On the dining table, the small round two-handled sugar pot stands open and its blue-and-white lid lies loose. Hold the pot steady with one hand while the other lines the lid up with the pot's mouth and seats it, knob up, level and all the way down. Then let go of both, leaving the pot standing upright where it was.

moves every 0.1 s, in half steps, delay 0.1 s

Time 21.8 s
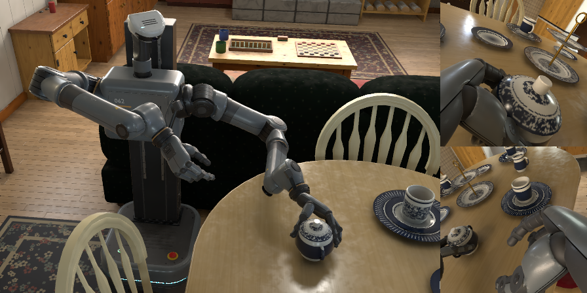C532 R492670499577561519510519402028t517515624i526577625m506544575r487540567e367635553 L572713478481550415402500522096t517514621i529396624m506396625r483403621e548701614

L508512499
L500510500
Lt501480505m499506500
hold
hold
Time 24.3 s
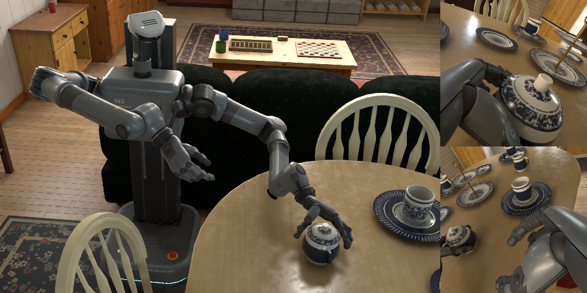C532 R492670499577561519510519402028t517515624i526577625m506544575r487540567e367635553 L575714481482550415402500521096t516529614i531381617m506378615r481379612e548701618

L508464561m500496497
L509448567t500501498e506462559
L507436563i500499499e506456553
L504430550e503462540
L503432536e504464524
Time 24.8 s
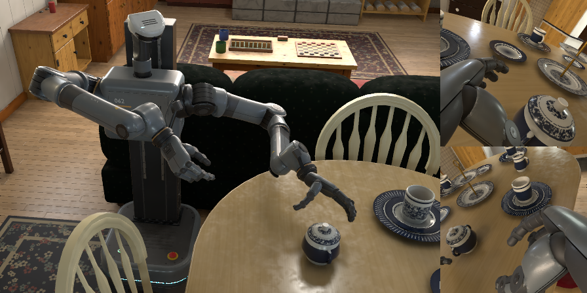C532 R492670499577561519510519402028t517515624i526577625m506544575r487540567e367635553 L578703496482550415402500521096t517534609i531374610m506372611r480373607e548695631

L502442524e503472516
L499462514e504480504
L496484506e502492498
hold
hold
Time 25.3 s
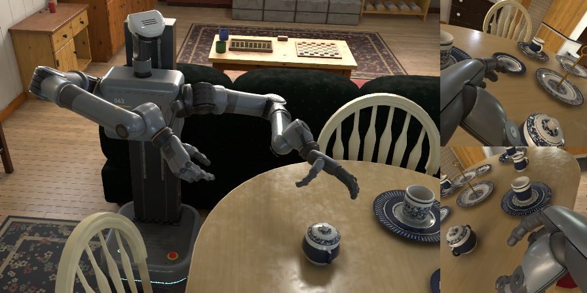C532 R492670499577561519510519402028t517515624i526577625m506544575r487540567e367635553 L579690502481550415402500521096t517534608i531374610m506372611r480372607e549689636

hold
hold
hold
hold
hold
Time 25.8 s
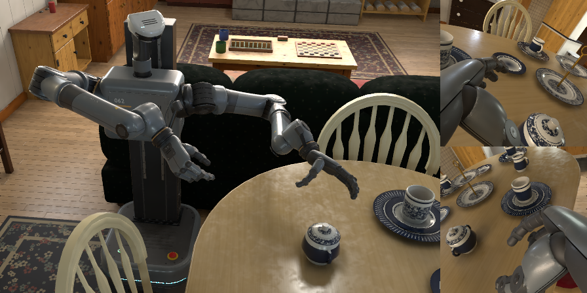C532 R492670499577561519510518402028t517515624i526577625m506544575r487540567e367635553 L579690502481550415402500521096t517534608i531374610m506372611r480372607e549689636

hold
hold
hold
hold
hold
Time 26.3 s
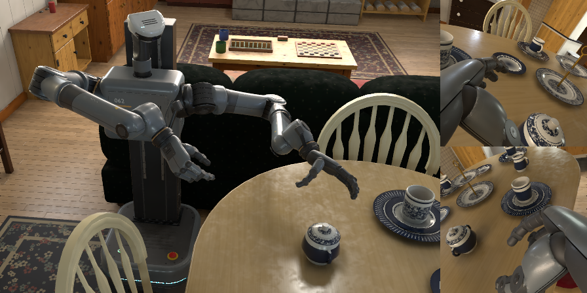C532 R492670499577561519510518402028t517515624i526577625m506544575r487540567e367635553 L579690502481550415402500521096t517534608i531374610m506372611r480372607e549689636

done
